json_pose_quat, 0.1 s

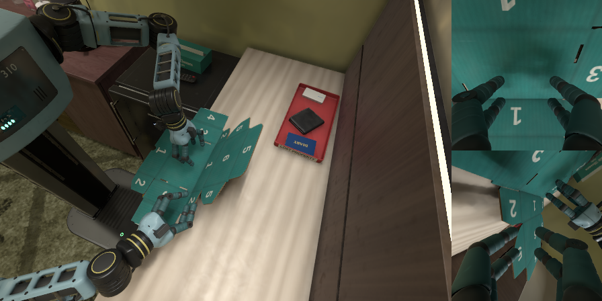R 557 -16 954, 24 93 -30, -75 37 55, 24, tips 19 -20 131, 19 20 131, -19 20 131, -19 -20 131. L 483 167 897, 26 0 -96, 0 100 0, 65, tips 19 41 132, 19 -40 132, -19 -42 131, -19 41 131. Base. Camera 711 -170 1534, -17 51 -84, 93 37 4
{"right": {"position": [0.557, -0.016, 0.954], "rotation": [0.335, -0.278, 0.756, 0.489], "gripper": 0.024, "thumb": [0.019, -0.020, 0.131], "index": [0.019, 0.020, 0.131], "middle": [-0.019, 0.020, 0.131], "ring": [-0.019, -0.020, 0.131]}, "left": {"position": [0.483, 0.167, 0.897], "rotation": [0.133, 0.000, 0.991, 0.000], "gripper": 0.065, "thumb": [0.019, 0.041, 0.132], "index": [0.019, -0.040, 0.132], "middle": [-0.019, -0.042, 0.131], "ring": [-0.019, 0.041, 0.131]}, "base": [0.000, 0.000, 0.000]}

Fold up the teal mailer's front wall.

{"right": {"position": [0.495, 0.002, 0.945], "rotation": [0.297, -0.225, 0.783, 0.498], "gripper": 0.023, "thumb": [0.019, -0.019, 0.131]}, "left": {"position": [0.487, 0.171, 0.904], "rotation": [0.127, -0.001, 0.992, -0.001], "gripper": 0.067, "thumb": [0.019, 0.042, 0.131], "index": [0.019, -0.041, 0.131]}}
